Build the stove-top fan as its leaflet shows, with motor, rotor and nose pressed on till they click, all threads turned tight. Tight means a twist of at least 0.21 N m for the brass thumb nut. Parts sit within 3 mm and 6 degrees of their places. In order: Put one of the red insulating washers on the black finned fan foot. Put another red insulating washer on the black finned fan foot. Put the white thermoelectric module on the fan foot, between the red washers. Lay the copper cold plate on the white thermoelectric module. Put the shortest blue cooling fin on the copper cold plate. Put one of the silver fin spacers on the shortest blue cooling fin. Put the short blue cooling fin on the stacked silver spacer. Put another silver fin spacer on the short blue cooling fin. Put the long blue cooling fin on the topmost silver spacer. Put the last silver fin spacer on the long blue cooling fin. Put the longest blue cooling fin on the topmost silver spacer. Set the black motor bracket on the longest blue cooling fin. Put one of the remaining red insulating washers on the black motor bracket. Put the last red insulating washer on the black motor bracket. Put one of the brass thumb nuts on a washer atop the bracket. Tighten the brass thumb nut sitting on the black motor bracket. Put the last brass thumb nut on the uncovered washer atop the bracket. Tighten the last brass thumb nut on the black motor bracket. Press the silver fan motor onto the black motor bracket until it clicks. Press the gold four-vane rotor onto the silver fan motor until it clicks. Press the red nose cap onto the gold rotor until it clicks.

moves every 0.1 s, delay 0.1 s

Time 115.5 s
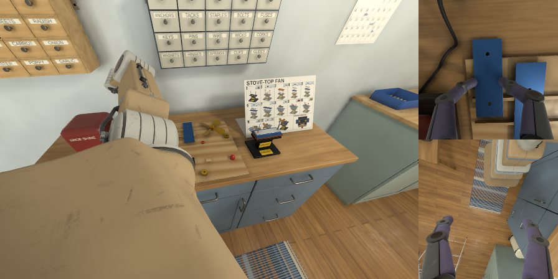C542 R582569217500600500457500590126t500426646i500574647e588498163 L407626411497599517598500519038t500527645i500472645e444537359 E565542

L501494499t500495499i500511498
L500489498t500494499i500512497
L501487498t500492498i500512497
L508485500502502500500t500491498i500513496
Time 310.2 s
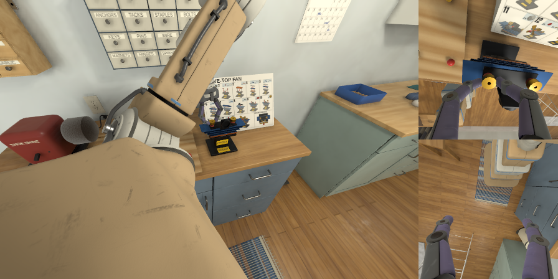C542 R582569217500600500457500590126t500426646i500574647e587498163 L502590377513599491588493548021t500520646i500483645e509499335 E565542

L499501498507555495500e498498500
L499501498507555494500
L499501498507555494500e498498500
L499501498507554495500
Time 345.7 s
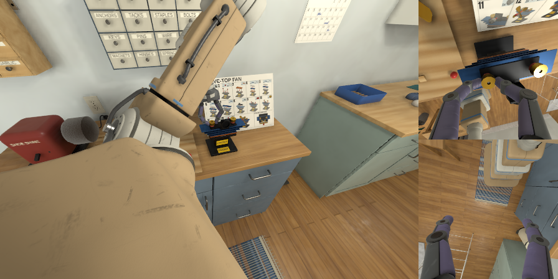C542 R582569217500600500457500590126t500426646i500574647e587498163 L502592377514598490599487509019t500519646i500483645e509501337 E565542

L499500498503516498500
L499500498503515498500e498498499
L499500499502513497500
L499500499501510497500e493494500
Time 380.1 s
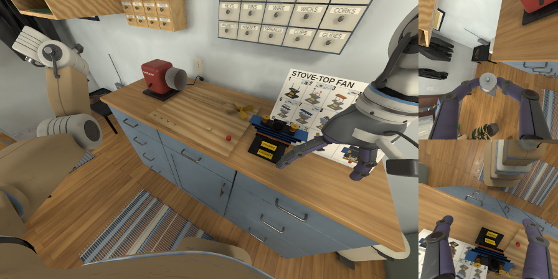C547 R557567289500600500402500518126t500426646i500574647e605496264 L363560397457555572567573484025t500521645i500479646e415565308 E511547

B512547427
B512549424
B513550422
B514551420
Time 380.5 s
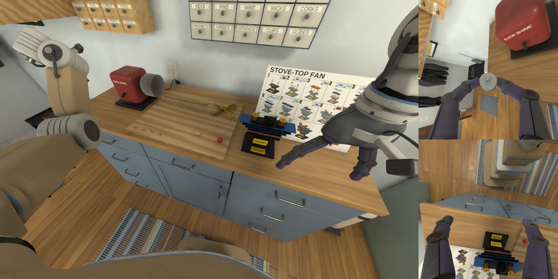C547 R557567289500600500402500518126t500426646i500574647e606496264 L363560397457555571567572484025t500521645i500479646e415565307 E511547

B513549422
B511546427
B511544432
B510540438
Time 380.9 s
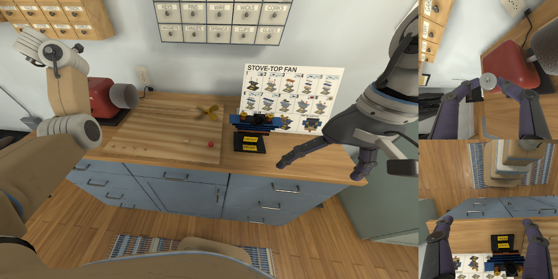C547 R557567289500600500402500518126t500426646i500574647e606496264 L363560397457555571567572484025t500521645i500479646e415565308 E511547

Lt500476489i500533485 B508534447
B507529455
B505523464
B503517475
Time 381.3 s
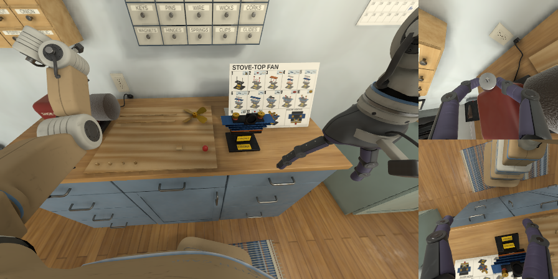C547 R558567289500600500402500518126t500426646i500574647e606496263 L364560397457555571567572484025t500520645i500479647e415565309 E511547

B502509488
hold
hold
hold
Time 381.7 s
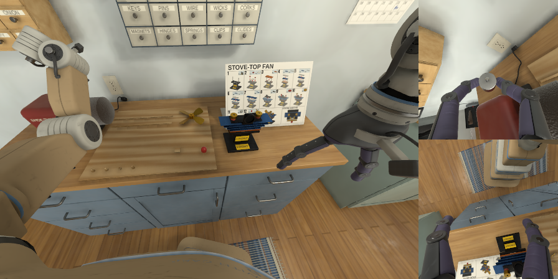C547 R558567289500600500402500518126t500426646i500574647e605496261 L364560397457555571567573484025t500520645i500479647e415565311 E511547

hold
hold
hold
hold
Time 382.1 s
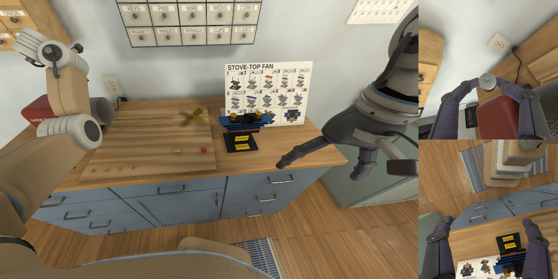C547 R557567289500600500402500518126t500426646i500574647e604496262 L363560397457555571567573484025t500520645i500479647e415565311 E511547

hold
Rt500512500i500488500 L508495498502503501500
L517490498504506502500
Rt500511499i500489499 L532483498505508503500
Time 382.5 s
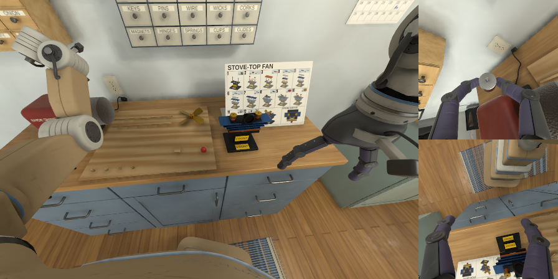C547 R557567289500600500402500518118t500433647i500567647e604496262 L365559397459554574566573483025t500520645i500479647e415565311 E511547

Rt500507499i500490499 L546476499506510503500
Rt500506500i500489500 L555472500506510503500
Rt500505500i500489500 L558472500506509502500
Rt500506500i500495500 L558472499505509502500t500478490i500535483
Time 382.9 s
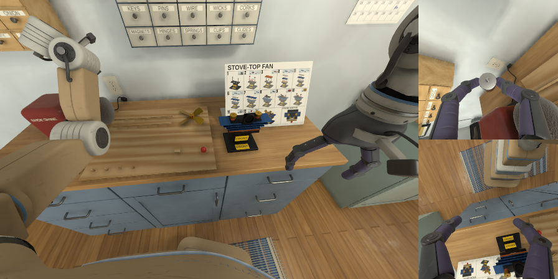C547 R557567289500600500402500518094t500443646i500553647e604496262 L386548398468545583560578481025t500520645i500479647e419568310 E511547

Rt500507500i500496500 L559472499505508501500
Rt500500501i500493500 L559472499506508501500
Rt500511501i500475498 L559473498506508501500
Rt500502500i500501500 L561473497506508502500
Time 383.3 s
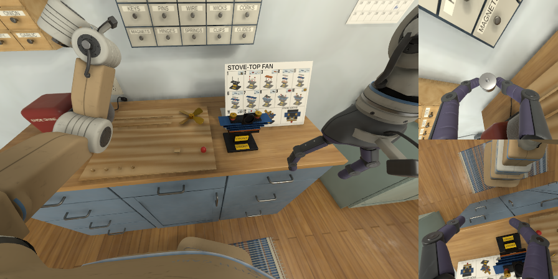C547 R557567289500600500402500518081t500448647i500545647e604496262 L411536398477537590556581481025t500520645i500479647e422565312 E511547

Rt500503499i500501500 L562475495506509502500
Rt500498499i500512500 L562479493506509502500
L563481492506509502500
Ri500505500 L562485490506509503500
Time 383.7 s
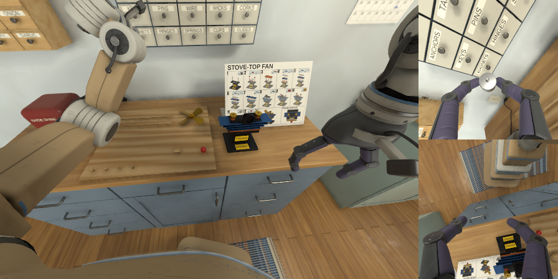C547 R557567289500600500402500518074t500452646i500543647e604496262 L435527398486530594552584481025t500520645i500479647e428559314 E511547

R500501498500499500500 L562488487506509503500
R500500498501495501500e501496495 L562492484506510503500e520500499
R500498497502489503500e504492488 L561496482506510503500e518503497
R500496495504479504500e509488478 L560501478506511504500
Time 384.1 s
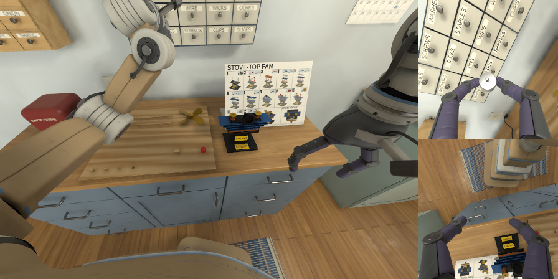C547 R557567289500600500401500515079t500452646i500548647e604495261 L462521394497521598545587482025t500520645i500479647e437557314 E511547

R501494492507471505500e513488470 L559506476506511504500
R501491488510468505500e519494469 L558512473505510505500
R502490487511466505500e524502472 L555517470505510505500e513508495
R501490488513465504500e525509478 L552522468506511505500e506510496
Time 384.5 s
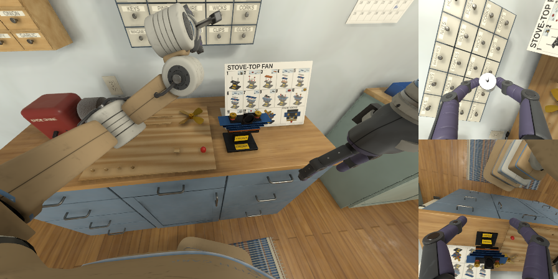C547 R557563285490599510405493469079t500452646i500548647e610492250 L492524383513512598535592484025t500520645i500479647e445559313 E511547

R499491491514466502500 L548528466505511505500e502507498
R498492496515466499500 L544533464505511505500e497498502
R497494500514469498500 L536533466505509504500e495490502
R497496501509480498500 L521523477503506502500e498493501
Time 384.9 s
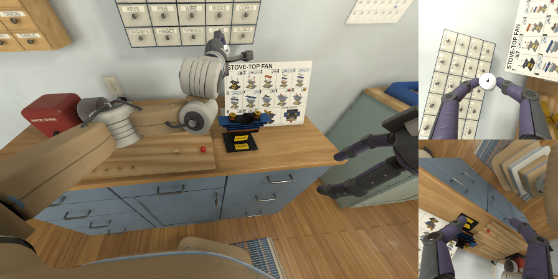C547 R557559283480595523433504425079t500452646i500548647e619495241 L513536370527505596526596488025t500520645i500479647e445559313 E511547

L505509490500503501500e498501501
R498501500500499500500 Le498505500
hold
hold
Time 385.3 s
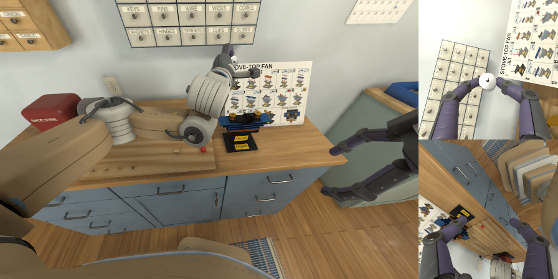C547 R557559284478594525443508418079t500452646i500548647e621496239 L517540366530504595524596488025t500520645i500479647e444556314 E511547

hold
hold
R498501498
R497501498 L496501497
R497501498
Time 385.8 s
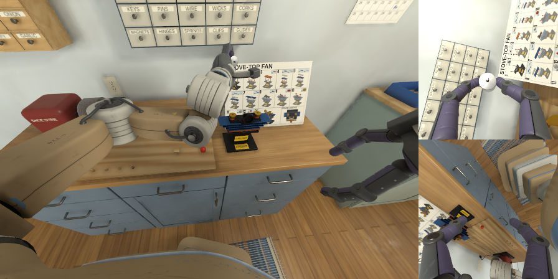C547 R557559284478594525443508418079t500452646i500548647e621497239 L517540366531505595524596487025t500520645i500479647e444556314 E511547

hold
hold
hold
Le508509497
Le516518493
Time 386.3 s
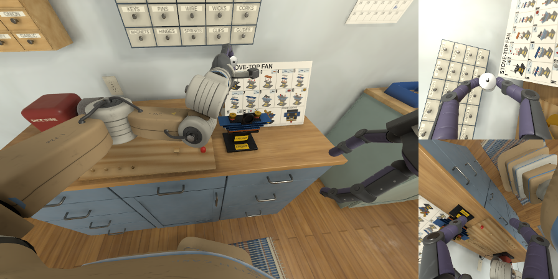C547 R557559284478594525443508418079t500452646i500548647e621496239 L517540366531505595524596487025t500520645i500479647e443556314 E511547

L499501498e519525489
Le520528486
Le521529483
Le523531479
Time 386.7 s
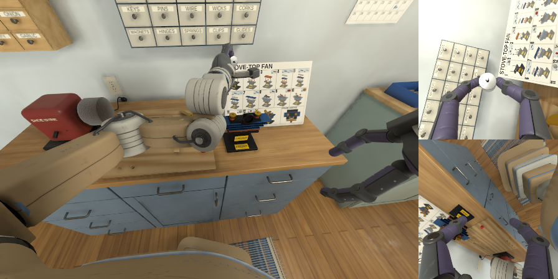C547 R557559284478594525443508418079t500452646i500548647e621496239 L517540366531505595524596487025t500520645i500479647e450566310 E511547

L499501497e524529476
R497500504505490498500 L508513487503502501500e519531473
R494499511511476494500 L522531473505505503500e512538468
R492499518514469491500 L529541464506508504500e504538468
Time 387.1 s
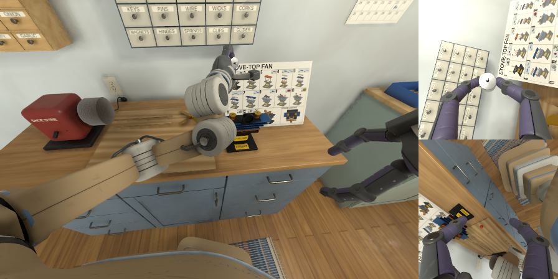C547 R556559284477594525444509417079t500452646i500548647e621497239 L517541365532505595524596487025t500520645i500479647e459580300 E511547

R491500524515467490500 L528544462506509504500e495532474
R489502530514467488500 L526546463506509504500e489526479
R487504535514468486500 L526548464506509504500e487522482
R486505540514468485500 L526549466506510506500e485518486
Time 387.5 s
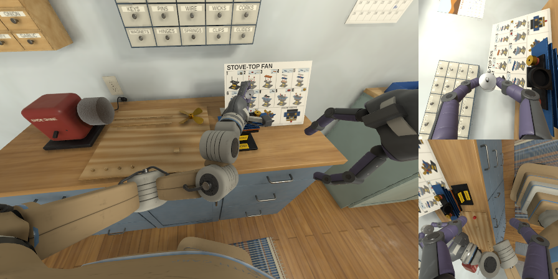C547 R553558295476591534496534406079t500452646i500548647e617495245 L531560349543499590515599494025t500520645i500479647e458595287 E511547

R486506545513467484500 L526550469506512507500e485514490
R485508549512468482500 L520539481504511508500e484506499
R483509553512469481500 L511525496502510508500
R482510557511468480500 L504513505500507506500
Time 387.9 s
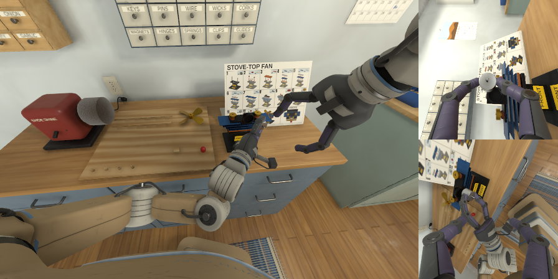C547 R548560312479590538542544421079t500452646i500548647e606494258 L542579337555497583507600500025t500520645i500479647e452601282 E511547

R482512560510468479500 L499505508
R482514559509469479500 L498501506500501501500
R483516556508469479500
R484519550508469479500
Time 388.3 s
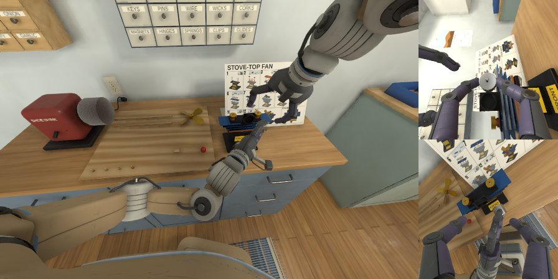C547 R540566340488590542588530463079t500452646i500548647e586496271 L544584339562500579500600500025t500520645i500479647e448600285 E511547

R487521540507472481500
R492520527505478485500
R496517513504485491500
R499511503503491496500
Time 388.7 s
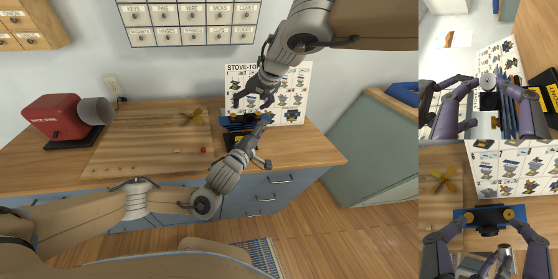C547 R535574359494589545600504504079t500452646i500548647e568503279 L544584339562500579500600500025t500520645i500479647e448600285 E511547

R500505499
L500500499t500479491i500535482
hold
hold
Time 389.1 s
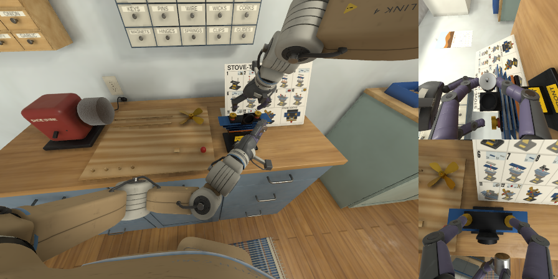C547 R535577360494588547599500512079t500452646i500548647e568504280 L544584339562500579499600500025t500520645i500479647e448600285 E511547

hold
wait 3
R501500498 L500501500
R501500498500500499500 L501500500
hold
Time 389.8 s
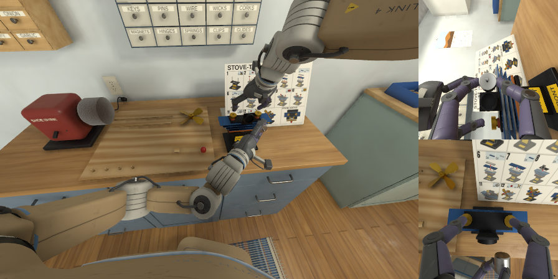C547 R535577360494588547599500512079t500452646i500548647e568504280 L544584339562500579499600500025t500520645i500479647e448600285 E511547

hold
L499501499
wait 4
L499501499
R500506498 L493500499
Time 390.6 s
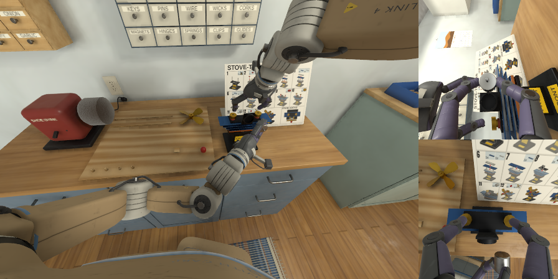C547 R535577360495588547599500512079t500452646i500548647e568504280 L545584339562500579499600500025t500520645i500479647e448600285 E511547

R501511497 L485500500
R501511497 L481500503
R500508498 L480500507
R500507499 L487500508500500499500
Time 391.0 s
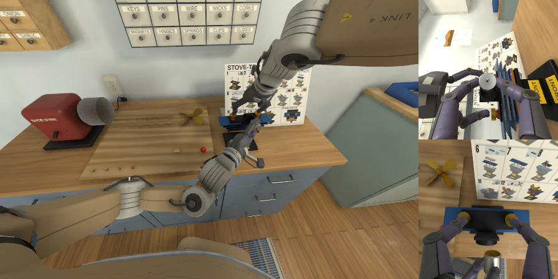C547 R535580359495588547599500512079t500452646i500548647e569505281 L538584340562500579499600500025t500520645i500479647e443601286 E511547

R500507499 L494501507
R501509498 L498501506
R500511498 L500501505e497495508
R500511498 L500501504
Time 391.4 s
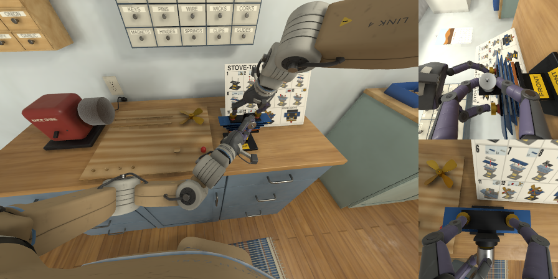C547 R535581360494588548599500512079t500452646i500547646e570506282 L536584344562500579500600500025t500520645i500479647e439600288 E511547

Rt500499501 L499501503
L499500503
L500500502
Ri500502501
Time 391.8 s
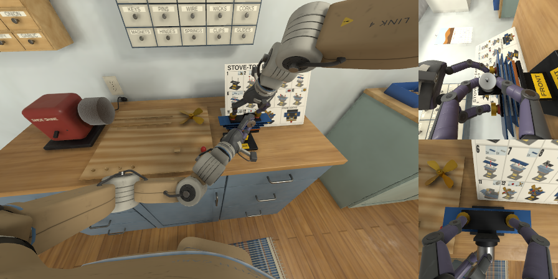C547 R535581360493588548599501513079t500452646i500547646e570506282 L536583346562500579500600500025t500520645i500479647e438599290 E511547

L499501501
hold
hold
Ri500503501
Rt500499501
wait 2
R500512498i500504500 L499501503
L499501504
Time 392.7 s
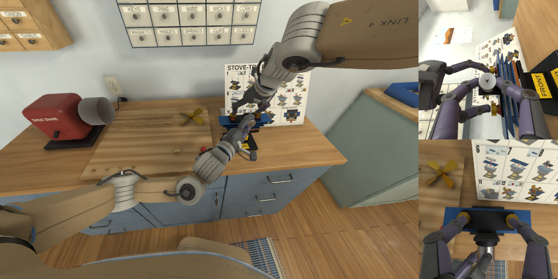C547 R535581361493588548599501513079t500452646i500547647e570506282 L536583346562500578500600500025t500520645i500479647e438599291 E511547

R500513498 L499502505
L499502505
Ri500505500 L499501506
L499501507
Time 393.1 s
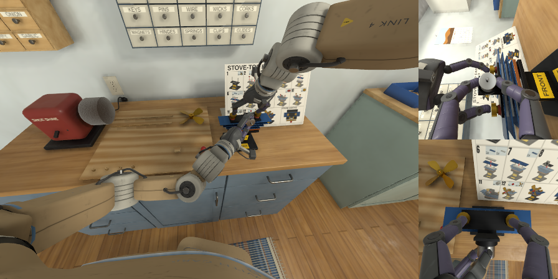C547 R535581361493587548599501513079t500452646i500547647e570506282 L536583348562500578500600500025t500520645i500479646e438598291 E511547

Rt500498500 L498502508
L498502508
Ri500505500
hold
L499501506
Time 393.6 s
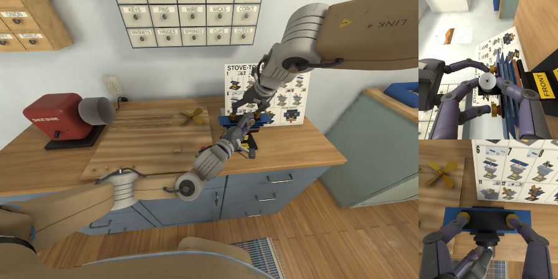C547 R535581361493587548599501513079t500452646i500547647e570507283 L536583348563500578500600500025t500520645i500479646e437598292 E511547

R500512498498500499500i500506500 L499502503
hold
L499502503
hold
Rt500497501
Ri500507500
hold
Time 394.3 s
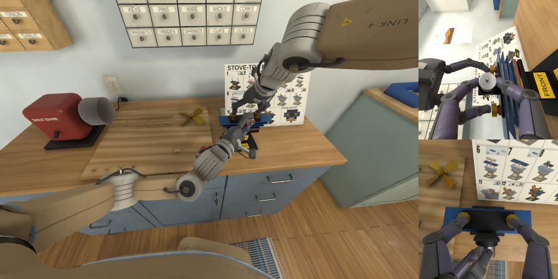C547 R535581361493587548599501513079t500452646i500547647e570507282 L536583348562500578500600500025t500520645i500479646e438598291 E511547

hold
L499501501
L500501500
L500501498
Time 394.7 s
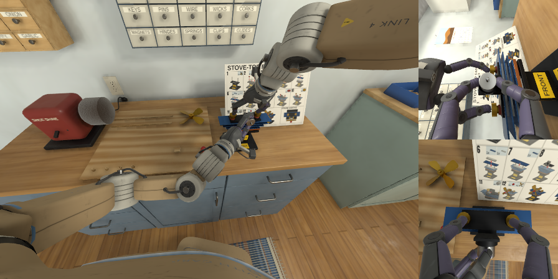C547 R535581361492587548599501513079t500452646i500547646e570507282 L536583348562500578500600500025t500520645i500479646e438598291 E511547

L500501497500500500500
Rt500496500 L500501497
Ri500508500
hold
hold
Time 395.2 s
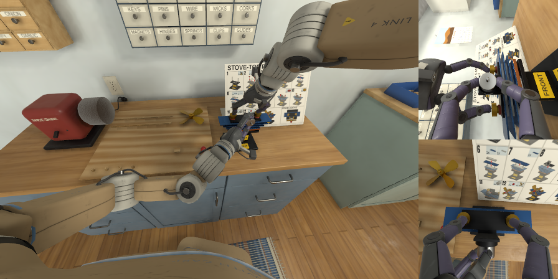C547 R535581360492588548599501513079t500452646i500547646e570506282 L536583347562500579500600500025t500521645i500479646e438599290 E511547

hold
Lt500489497i500519493
Lt500499500i500501500
Rt500495500 L500501498t500502500i500498500
Lt500504500i500496500
Ri500509500 Lt500504499i500496499
hold
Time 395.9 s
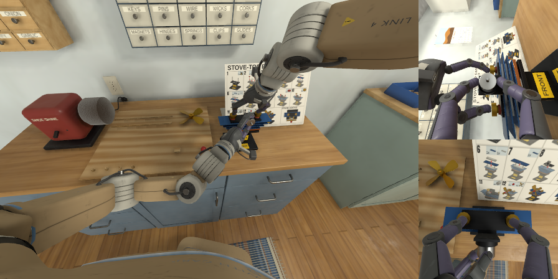C547 R535581360493587548599501513079t500452646i500547647e570506282 L536583347562500578500600500031t500523645i500476647e438599290 E511547

Lt500502500i500497500
hold
L500501498t500502501
L500501496
L501501492
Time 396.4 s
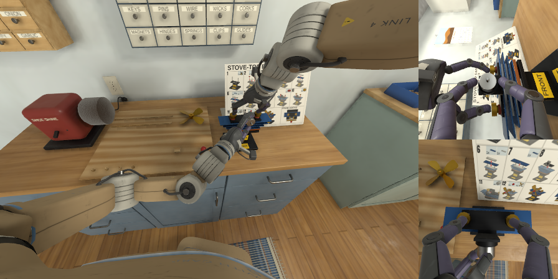C547 R535581360493587548599501513079t500452646i500547647e570506282 L536583347562500578500600500038t500527645i500472647e438599290 E511547

Rt500494501 L502501488
L501502484498500499500
L501502482495500497500
Ri500510500 L497506481489500493500
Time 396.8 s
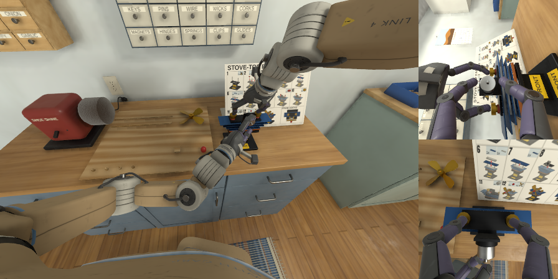C547 R535581360493587548599501513079t500452646i500547647e570506282 L536583342562500578501600499039t500528646i500472647e439600288 E511547

L490511481481499488500e500509486
L481519486474497483500e491511484
L472526496471495479500e480511485
L465530505472493479500e470509488
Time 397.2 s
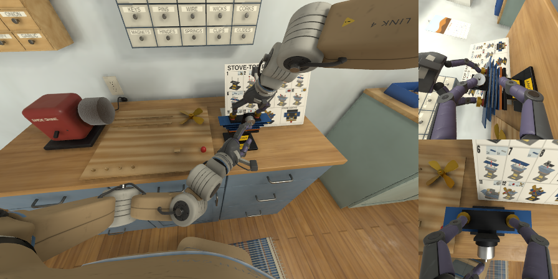C547 R535581361492587548599501513079t500452646i500547647e570506282 L532588335562511578518595473039t500528646i500472647e438605282 E511547

Rt500493500 L461532512473491479500e465504491
L460532517472489479500
L460529520473488480500
Ri500511499 L462524522474486482500
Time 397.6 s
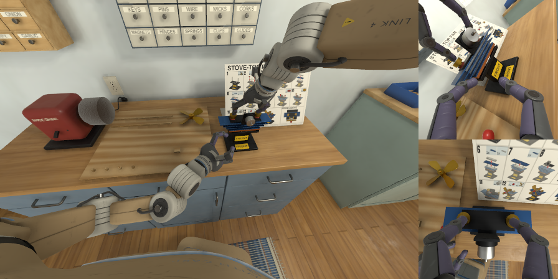C547 R535581361492587548599501513079t500452646i500547647e571506282 L516602339557525578550565443039t500528646i500472647e423608277 E511547

L462519526475484483500
L465513529477482485500e487495505
Rt500492499 L467507532478480486500
L469499536481478489500
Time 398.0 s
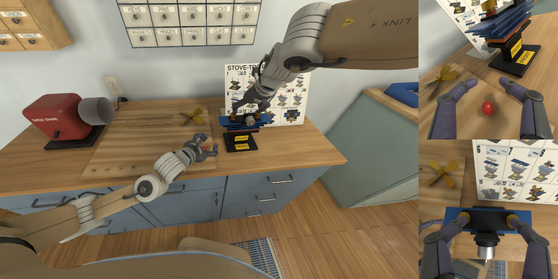C547 R535581361492587548599501513079t500452646i500548647e571506282 L499610351547540579576526441039t500528646i500472647e414606276 E511547

L470492541483476492500
R501512498 L474484544485475494500
L478477549487473497500
L482481553489473500500
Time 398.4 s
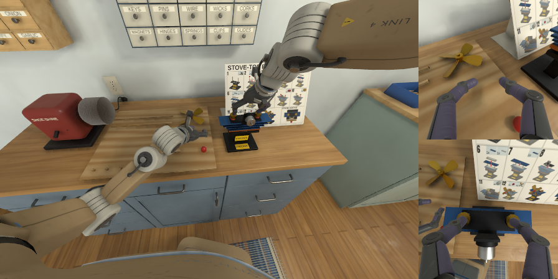C547 R536581361493588548599501513079t500452645i500548646e571506282 L487609366529554579593504463039t500528646i500472647e424605281 E511547

L485494554490475501500
Rt500492501 L490505545491480501500
Ri500512500 L495511528494488501500
L499510513497495501500
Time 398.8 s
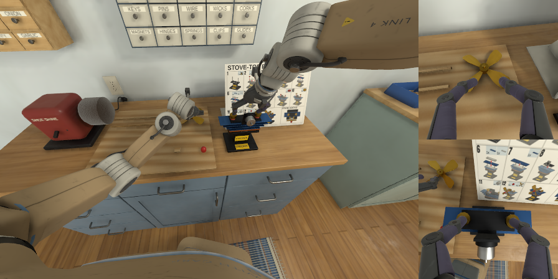C547 R535581360493588548599501513079t500452645i500547646e570506282 L477605390498569573600499503039t500528646i500472647e437590299 E511547

L500505504
L500501500500500500500
L500500500
Ri500512499
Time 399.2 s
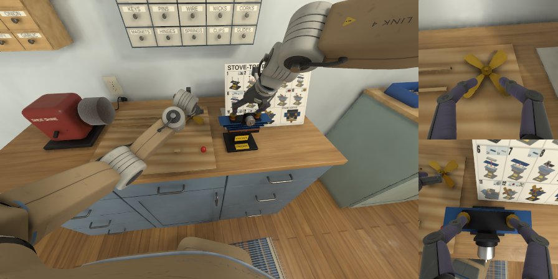C547 R535581360492587548599501513079t500452646i500548647e571506282 L477607394495571570600500508039t500528646i500472647e440587301 E511547

hold
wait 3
Ri500513499 L500501501
Rt500492500
hold
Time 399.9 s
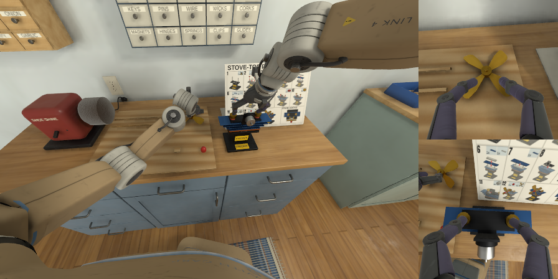C547 R535581360492587548599501513079t500452646i500548647e571506282 L477607394495571570600500508039t500528646i500472647e440587301 E511547

hold
L499504506500499500500t500498500i500504499
L497509513t500493499i500511498e503491506
L496514518501499500500t500497499i500505499
